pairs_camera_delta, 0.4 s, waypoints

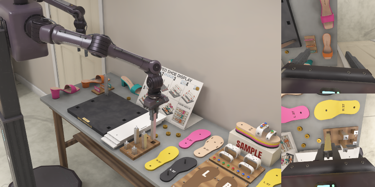R 69 126 1718, 0 88 48, -73 32 -60, 19. L -410 -292 2294, 0 88 48, -56 -40 73, 110. Base. Camera 1106, 1 -88 -48

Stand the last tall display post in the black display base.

R: position x=-43 y=-90 z=+108 rotation rx=+6.7 ry=-0.1 rz=-0.1 grip=-19 | L: position x=+0 y=+0 z=+0 rotation rx=+0.0 ry=+0.0 rz=+0.0 | base forward=+0 left=+0 turn_left=+0.0
